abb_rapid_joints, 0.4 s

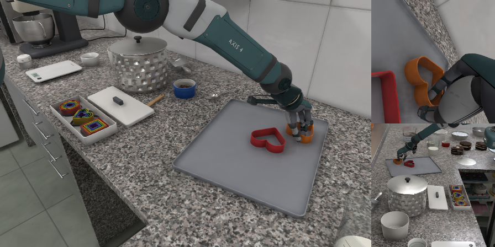R joints 12 98 30 11 -30, 798 -165 29, 6 -32 -94, 98 20 0, 5, tips 16 32 124, 16 61 125, 6 43 75. Torso joints 904. Base. Camera 190 -519 498, 43 71 -56, 84 -53 -3
MoveAbsJ [12.3,98.1,30.5,10.6,-30.3], vmax, fine, tool0;
g_MoveTo 5.4;
Set_thumb [15.6,31.8,124.1];
Set_index [15.8,60.9,125.1];
Set_middle [6.2,43.4,74.7];
Set_torso [903.9];
Set_base [0.0,0.0,0.0];

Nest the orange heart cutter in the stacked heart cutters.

MoveAbsJ [12.3,98.0,30.8,10.2,-30.4], vmax, fine, tool0;
g_MoveTo 0.0;
Set_thumb [14.6,35.8,124.1];
Set_index [15.8,56.9,125.1];
Set_middle [6.2,43.8,74.4];
